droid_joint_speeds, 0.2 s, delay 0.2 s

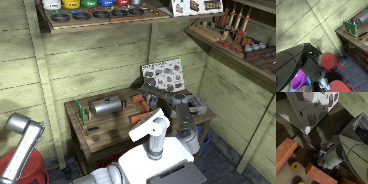R joints 71 50 -75 56 77 -84 110, 774 -445 32, -1 38 -93, 2 -93 -38, 11, tips 16 36 135, 26 63 136, 7 63 136, -11 44 71. L joints 10 86 26 129 85 -92 39, 484 470 321, 0 0 -100, -100 0 0, 104, tips 9 10 133, 25 -112 135, 7 -113 135, -11 -113 131. Torso joints 650. Base. Camera -444 415 1202, 70 -43 -58, -48 -88 7

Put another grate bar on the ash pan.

[0.02, 0.02, 0.01, 0.01, 0.01, -0.03, -0.01, 1.00, 0.000, 0.012, -0.004, 0.000, 0.000, 0.000, 0.000, -0.006, -0.002, 0.000, 0.000, -0.007, 0.00, 0.00, 0.00, 0.00, 0.00, 0.00, 0.00, 0.00, 0.000, 0.000, 0.000, 0.000, 0.000, 0.000, 0.000, 0.000, 0.000, 0.000, 0.000, 0.000, 0.000, 0.000, 0.000, 0.00]
